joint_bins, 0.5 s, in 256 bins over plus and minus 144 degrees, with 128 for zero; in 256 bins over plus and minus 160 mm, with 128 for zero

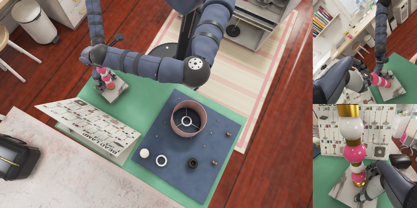R joints 55 23 -96 74 40 -16 77, 549 40 42, -14 57 -81, 97 23 0, 59, tips 16 -3 125, 15 97 125, 6 43 75, -10 41 66, -22 39 59. L joints 94 36 -100 92 110 -49 -29, 546 58 297, 0 0 -100, -23 97 0, 20, tips 20 -29 124, 24 -64 126, 6 -63 125, -10 -43 56, -22 -42 51. Torso joints 742. Base. Camera 602 554 1081, -18 -24 -95, -80 60 0

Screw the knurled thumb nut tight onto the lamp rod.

128 128 128 128 128 128 128 115 128 128 128 128 128 128 128 128 128 128 128 128 128 128 128 123 120 135 112 138 107 95 11 126 128 128 128 128 128 128 128 128 128 128 128 128 128 128 128 128 128 128
